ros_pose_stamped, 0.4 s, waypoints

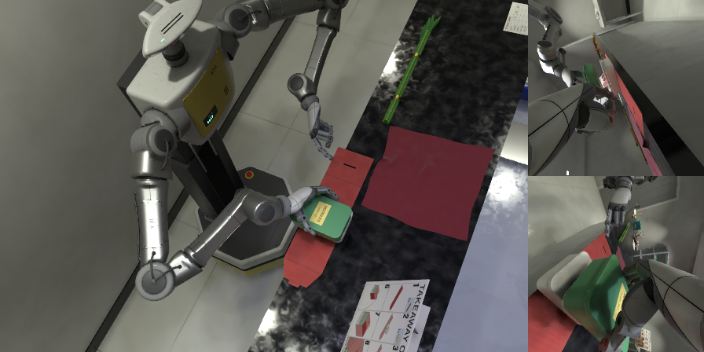R 559 -167 114, 64 0 -77, 4 100 3, 104, tips 8 -13 130, 26 114 133, 7 105 136, -10 109 132. L 494 124 55, 95 -1 -31, 0 100 -3, 0, tips 27 -85 102, 31 -119 131, 5 -44 70, -11 -40 64. Base. Camera 846 -624 1451, -34 33 -88, 88 45 -17
right_pose: {position: {x: 0.5592, y: -0.1670, z: 0.1141}, orientation: {x: 0.025, y: 0.939, z: 0.007, w: 0.342}}
right_gripper: {position: 0.1037}
right_thumb: {thumb_x: 0.0085, thumb_y: -0.0132, thumb_z: 0.1304}
right_index: {index_x: 0.0257, index_y: 0.1136, index_z: 0.1332}
right_middle: {middle_x: 0.0073, middle_y: 0.1052, middle_z: 0.1360}
right_ring: {ring_x: -0.0104, ring_y: 0.1086, ring_z: 0.1317}
left_pose: {position: {x: 0.4940, y: 0.1242, z: 0.0545}, orientation: {x: -0.011, y: 0.810, z: -0.011, w: 0.586}}
left_gripper: {position: 0.0000}
left_thumb: {thumb_x: 0.0272, thumb_y: -0.0851, thumb_z: 0.1022}
left_index: {index_x: 0.0313, index_y: -0.1190, index_z: 0.1308}
left_middle: {middle_x: 0.0054, middle_y: -0.0436, middle_z: 0.0703}
left_ring: {ring_x: -0.0107, ring_y: -0.0404, ring_z: 0.0635}
base: {forward: 0.0000, left: 0.0000, turn_left: 0.000}

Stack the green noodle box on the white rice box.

right_pose: {position: {x: 0.5533, y: -0.1474, z: 0.0914}, orientation: {x: 0.026, y: 0.940, z: 0.009, w: 0.341}}
right_gripper: {position: 0.0913}
right_thumb: {thumb_x: 0.0015, thumb_y: -0.0032, thumb_z: 0.1309}
right_index: {index_x: 0.0257, index_y: 0.1067, index_z: 0.1350}
right_middle: {middle_x: 0.0066, middle_y: 0.0931, middle_z: 0.1353}
right_ring: {ring_x: -0.0099, ring_y: 0.1029, ring_z: 0.1326}
left_pose: {position: {x: 0.4934, y: 0.1244, z: 0.0547}, orientation: {x: -0.011, y: 0.810, z: -0.012, w: 0.586}}
left_thumb: {thumb_x: 0.0272, thumb_y: -0.0848, thumb_z: 0.1024}
left_index: {index_x: 0.0315, index_y: -0.1196, index_z: 0.1309}
left_middle: {middle_x: 0.0057, middle_y: -0.0435, middle_z: 0.0702}
left_ring: {ring_x: -0.0106, ring_y: -0.0404, ring_z: 0.0642}
